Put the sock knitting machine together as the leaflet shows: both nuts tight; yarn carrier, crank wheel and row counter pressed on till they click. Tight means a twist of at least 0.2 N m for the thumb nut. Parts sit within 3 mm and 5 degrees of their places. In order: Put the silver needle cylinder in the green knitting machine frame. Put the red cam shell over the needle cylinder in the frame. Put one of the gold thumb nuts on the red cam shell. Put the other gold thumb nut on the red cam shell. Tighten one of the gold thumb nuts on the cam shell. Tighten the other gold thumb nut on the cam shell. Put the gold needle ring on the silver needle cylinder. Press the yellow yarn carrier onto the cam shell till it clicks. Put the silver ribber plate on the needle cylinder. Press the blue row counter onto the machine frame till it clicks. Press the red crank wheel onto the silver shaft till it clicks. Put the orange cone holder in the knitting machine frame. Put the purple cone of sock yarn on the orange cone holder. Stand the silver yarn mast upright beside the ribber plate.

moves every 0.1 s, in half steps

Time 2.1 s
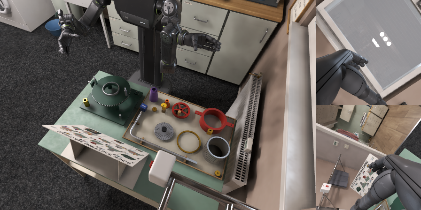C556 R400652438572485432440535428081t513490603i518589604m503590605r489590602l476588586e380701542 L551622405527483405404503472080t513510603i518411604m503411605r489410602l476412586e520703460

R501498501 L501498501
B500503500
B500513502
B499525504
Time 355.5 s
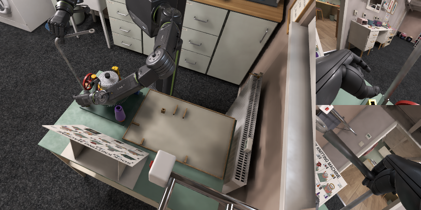C556 R407628412485585450498449414000t508544599i515540603m505538552r492536547l482535543e389634518 L406698399455553572584500554022t513485605i513436606m505464562r492466556l482467550e506635394

R504500504
hold
hold
hold
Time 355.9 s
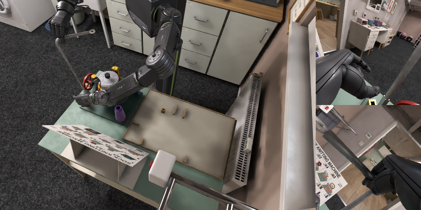C556 R408629412485585450497449414000t508544599i515540603m505538552r492536547l482535543e389634517 L406698399455553572584500554022t513485605i513436606m505464562r492466556l482467550e506635394

hold
L500498506
hold
hold
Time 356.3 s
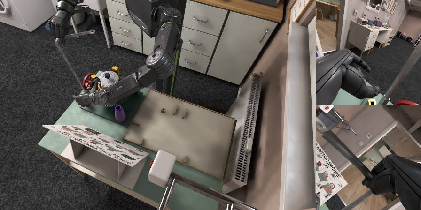C556 R408628412485585450498449414000t508544599i515540603m505538552r492536547l482535543e389634517 L406698400455553572584500554022t513485605i513436606m505464562r492466556l482467550e506635394

hold
L504496516499502501500
L507496529
L510494540
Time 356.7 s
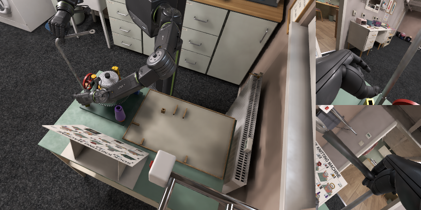C556 R408629412485585450498449414000t508544599i515540603m505538552r492536547l482535543e389634517 L406697402455553572585500553022t513485605i513436606m505464562r492466556l482467550e507635393

L510494540497500500500
L505496541
R501498504 L501498540
L496498537
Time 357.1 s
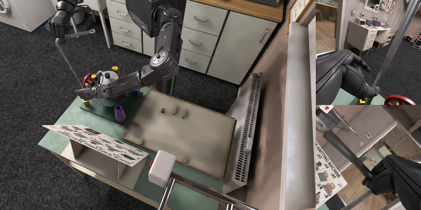C556 R408629412485585450498449414000t508544599i515540603m505538552r492536547l482535543e389634517 L407697409455554571585501553022t513485605i513436606m505464562r492466556l482467550e510636393

L492498532
hold
L495498513
hold
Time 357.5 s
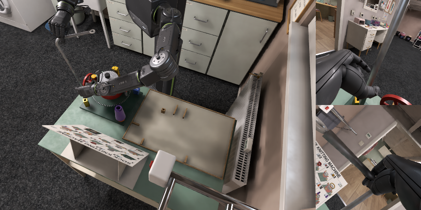C556 R408629412485585450497449414000t508544599i515540603m505538552r492536547l482535543e389634517 L406697412455554571585501553022t513485605i513436606m505464562r492466556l482467550e510637393

hold
hold
Lt500496500i499504500
Lt500494500i499506500
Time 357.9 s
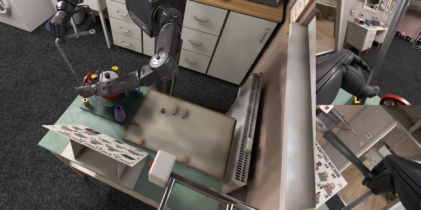C556 R408629412485585450498449414000t508544599i515540603m505538552r492536547l482535543e389634517 L406697412455554571585501553019t513483605i513438606m505464562r492466556l482467550e510637393

Li500507499
Lt500495500i500508500
Lt500496500i501507500
Lt500496500i500506500
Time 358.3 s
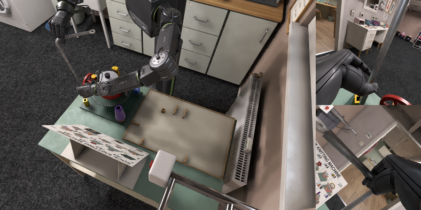C556 R408629412485585450498449414000t508544599i515540603m505538552r492536547l482535543e389634517 L406697412455554571585501553009t513477605i513447606m506464562r492466556l482467550e510637393

Lt500496500i501507500
Lt500495500i501506500
Lt500495500i501507500
Lt500498499i500504499
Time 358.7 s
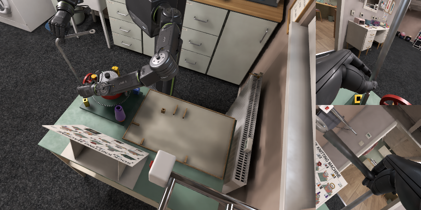C556 R408629412485585450498449414000t508544599i515540603m505538552r492536547l482535543e389634517 L406697412455554571585501553003t513474605i514452606m505464562r492466556l482467550e510637393

Lt501491497i502511496m500500499r500500498l500500499
Lt501483494i503517492m500500497l500500498
Lt502478492i504521490r500500497
Li503520490m500500497l500500498
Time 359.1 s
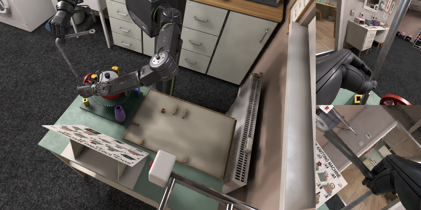C556 R408628412485585450497449414000t508544599i515540603m505538552r492536547l482535543e389634517 L406697412455554571585501553001t513473604i515454606m506464560r492466553l482467548e510637393

Lt502479492i502521490m500500497r500500498l501500498
Lr500500498
Lm500500497r500500498l500500498
hold
Lm500500497r500500498l500500498
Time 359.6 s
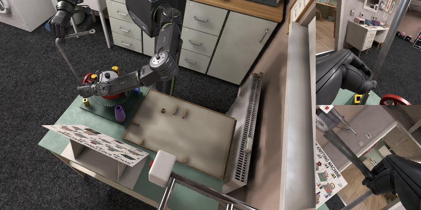C556 R408629412485585450497449414000t508544599i515540603m505538552r492536547l482535543e389634517 L406697412455554571585501553001t513472604i515454606m506463555r492467551l482467545e510637393

hold
R500498506 Lm500499498r500500498l500499498
R494502508497500500500 L496502501497498500500
R487506512496498498500 L490506501496498498500
R480510516494496497500 L487510501494496497500t503479492r500499499l500499499
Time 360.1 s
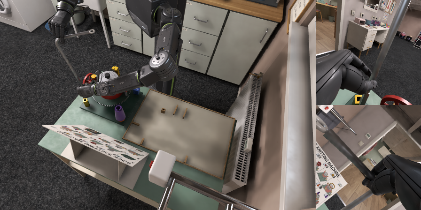C556 R407629412485585449498448415000t508544599i515540603m505538552r492536547l482535543e388635518 L405698411455555571585501553002t513472604i515454606m506462553r492467549l482466543e509638393

R475512517494494497500 L486510502494494497500
R475512517494494497500 L486510502494494497500
R477512516493494498500 L486510502493494498500
R478512515493494498500 L486510502493494498500r499499499
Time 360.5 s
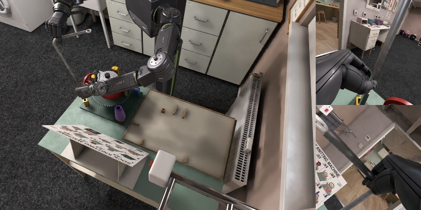C556 R403631414489583446500445416000t508544599i515540603m505538552r492536547l482535543e386639523 L402700411454558567583501556002t513472604i515454606m506462553r492466548l482465543e507640393

R478512515493494498500 L484510501493494498500
R478512515494494497500 L484510501494494497500
R478510515494494497500 L487508501494494497500
R485510511 L491508502496496498500
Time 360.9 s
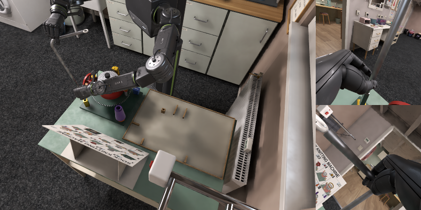C556 R399633416491581443501443418000t508544599i515540603m505538552r492536547l482535543e385643527 L400702411453560564581502558002t513472604i515454606m506462553r491465547l482465543e505642394

R494508508 L497506503
R500506506 L500506503
R503506503 L503506503
R503506503
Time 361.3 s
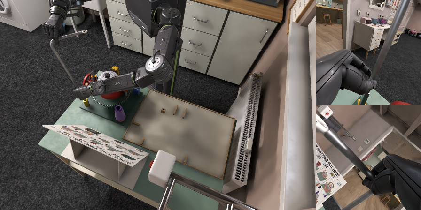C556 R398635417492581442502442419000t508544599i515540603m505538552r492536547l482535543e384644528 L399703411452561563580502559002t513472604i515454606m506462553r491465547l482465543e505644394

L501504501
R498502504 L497502503
R494500505 L496500504
R493500507 L494498505
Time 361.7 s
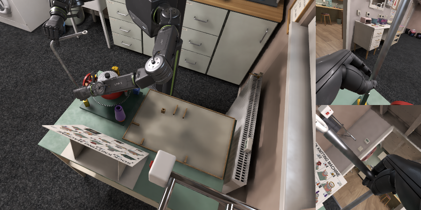C556 R397636417492581442502442419000t508544599i515540603m505538552r492536547l482535543e384645528 L398704411452561563580502559002t513472604i515454606m506462553r491465547l482465543e505644394

R493498507 L494498505
hold
R498498504 L498498504
hold
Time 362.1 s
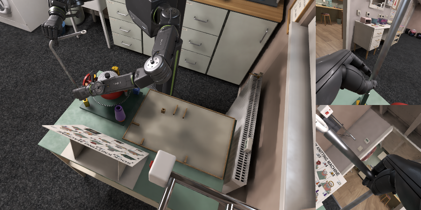C556 R396636417492581442502442419000t508544599i515540603m505538552r492536547l482535543e384645529 L397704411452561563580502560002t513472604i515454606m506462553r491465547l482465543e504645394

hold
R504498502
R508498500501500501500 L503498503500500503500
R513498499 L504498502501500504500
R516498499501500504500
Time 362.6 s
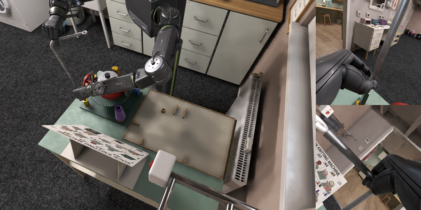C556 R397636417492581442502442419000t508544599i515540603m505538552r492536547l482535543e384644528 L398704411451560563580503560001t513472604i515454606m506462553r491465547l482465543e504646394

R516498496501500504500 L504498502501500504500
R514500498501500504500 L504500502501500504500t504479492r500499500
R514500498501500504500 L506500500501500504500
R514500498501500504500 L506500500501500504500
